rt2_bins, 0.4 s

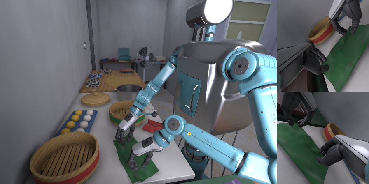R 462 79 821, 6 4 -100, 86 51 7, 14, tips 15 32 124, 21 61 125, 4 62 125. L 422 223 821, 7 -1 -100, -100 2 -7, 14, tips 15 -32 124, 21 -60 124, 4 -62 125. Base. Camera 510 601 1274, -18 -92 -36, -98 18 3

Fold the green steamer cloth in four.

0 122 131 123 128 128 130 215 128 128 128 128 128 128 128 129 128 124 129 123 128 128 127 215 128 128 128 128 128 128 128 128 128 128 128 128
